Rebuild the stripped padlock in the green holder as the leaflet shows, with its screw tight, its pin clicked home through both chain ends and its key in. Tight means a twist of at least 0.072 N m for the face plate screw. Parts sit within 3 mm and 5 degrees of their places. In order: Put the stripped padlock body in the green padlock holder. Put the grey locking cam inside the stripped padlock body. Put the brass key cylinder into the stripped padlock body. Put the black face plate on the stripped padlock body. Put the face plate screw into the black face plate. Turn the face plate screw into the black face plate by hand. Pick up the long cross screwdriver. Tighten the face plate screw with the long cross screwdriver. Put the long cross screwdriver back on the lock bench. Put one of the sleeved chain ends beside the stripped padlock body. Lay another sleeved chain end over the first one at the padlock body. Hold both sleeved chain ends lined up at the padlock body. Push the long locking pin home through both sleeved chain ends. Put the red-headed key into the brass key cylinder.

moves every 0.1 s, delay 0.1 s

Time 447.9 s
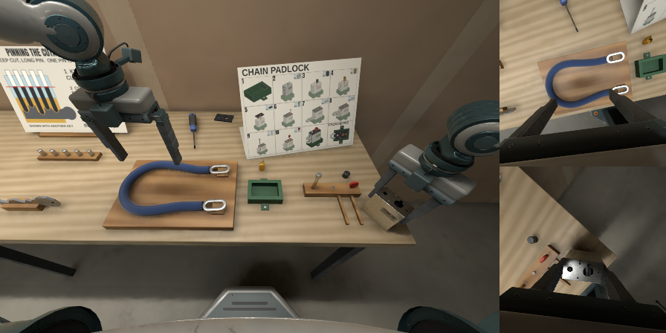C550 R591615311500600500554500416080e661538264 L437585326500600500600500492128e370485284 E500550

R497454500
R489437501501497499500e494473508
R478433504501493499500e488463520
R462440508501487499500e479452535
R449454512501482500500e470450547
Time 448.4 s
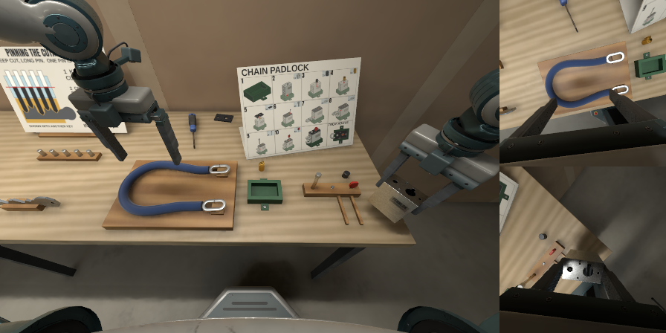C550 R588599311500600500556500417079e659532266 L437585326500600500600500492128e370485284 E500550

R439469513501479500500e461451556
R434479514501477500500e455456560
R432487513501477500500e449461561
R431491514500476500500e444467562
R430493514500476500500e441473560
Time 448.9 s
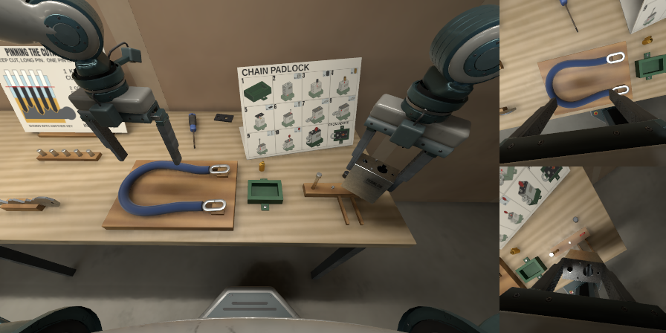C550 R565587316500600500578500437080e644513287 L437585326500600500600500492128e370485284 E500550

R430494514500476500500e438478557
R431494515501476500500e437484552
R431493514501476501500e436487546
R431493514501476501500e436491542
R432494514501476501500e435494538
